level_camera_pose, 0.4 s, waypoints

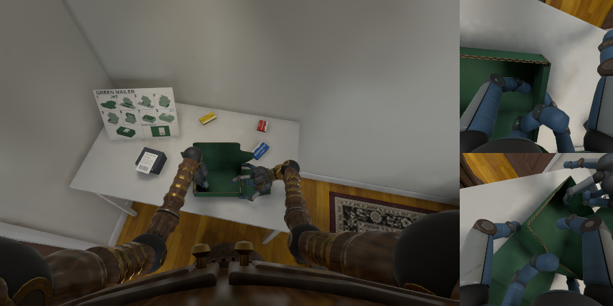R 58 1102 409, -76 64 -5, -6 0 100, 159, tips 0 -58 181, 67 0 179, 0 121 174, 26 0 114. L -180 1108 436, -9 100 0, -63 -6 -77, 94, tips 0 146 157, 25 -4 168, 1 32 94, -22 3 181. Base. Camera 1140, 0 88 48, 100 0 0
R515776352424564495494500600159t500500500i500500500m500500500r500500500 L455777359491600500437494423094t500500500i500500500m500500500r500500500 B500500500

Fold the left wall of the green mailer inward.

R514776352424564495493500600144t500511497m500489506 L455780357491600500437494423097t500500499i520500502m493496519r502500499
